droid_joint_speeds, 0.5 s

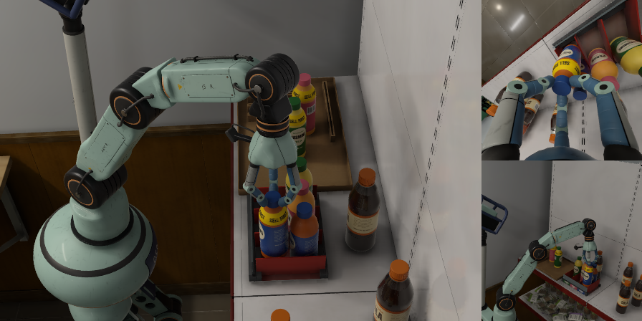R joints 32 20 44 -9 105 -62, 418 -303 215, -3 -22 -98, 89 44 -12, 25, tips 0 -20 146, 18 11 146, -17 10 146. Torso joints 304. Base. Camera 393 -1190 1199, -3 71 -70, 100 -2 -6

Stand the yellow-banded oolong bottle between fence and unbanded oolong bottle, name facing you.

[-0.01, -0.10, 0.35, 0.00, -0.25, 0.05, 0.93, 0.000, 0.000, 0.000, 0.000, 0.000, 0.000, 0.000, 0.000, 0.000, 0.000, 0.000, 0.000, 0.000]
